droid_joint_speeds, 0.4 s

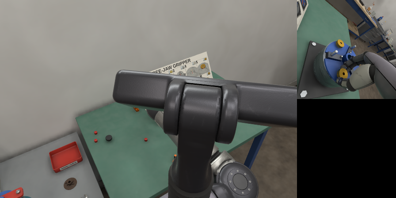R joints 110 -10 -39 71 7 -64 111, 502 -356 963, 1 0 -100, -62 -78 0, 18, tips 11 24 104, 20 55 105, 6 56 105, -8 33 51. Torso joints 835. Base. Camera -73 125 1721, 68 -35 -64, -50 -87 -5

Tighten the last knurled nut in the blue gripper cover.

[-0.28, 0.39, -0.04, -0.79, 0.35, -0.86, 0.85, 0.96, 0.000, 0.000, 0.000, 0.000, 0.000, 0.000, 0.000, 0.000, 0.000, 0.000, 0.003, -0.004, 0.000, 0.000, 0.000, 0.000]
